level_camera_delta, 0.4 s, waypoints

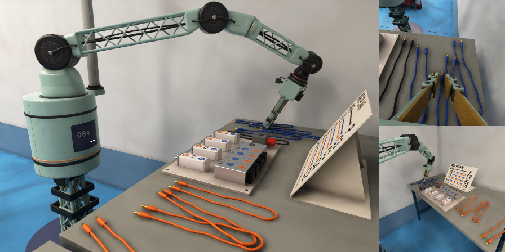R 399 367 1300, -39 89 24, 53 0 85, 21. Base. Camera 1208, 0 29 96, 100 0 0

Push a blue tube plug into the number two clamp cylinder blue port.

R500511500501498500497 B500500500
